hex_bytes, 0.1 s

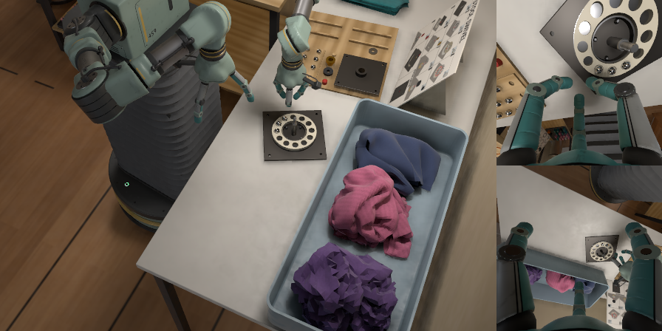R -97 994 862, 0 100 0, 55 0 83, 142, tips 0 -82 147, 71 41 147, -71 41 147. L 102 1246 1071, 0 100 0, -14 0 -99, 25, tips 0 21 146, 18 -10 146, -18 -10 146. Base. Camera 2110, -2 83 55, 100 2 0

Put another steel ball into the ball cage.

8008008008008008000008008008008008008008008008008546EA8017F780C822D27800800800800800800800800800800800800
